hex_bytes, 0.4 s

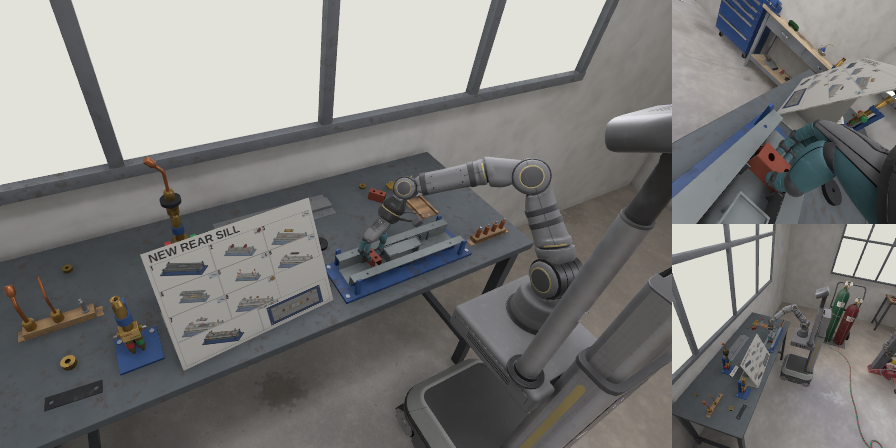R 166 886 846, 7 99 -9, -87 1 -49, 19, tips 13 23 104, 20 55 105, 5 55 104. Base. Camera 960, 4 67 74, 100 -7 0

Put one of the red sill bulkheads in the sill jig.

7F1803871800800800F1E800800800800800800800800800800800800
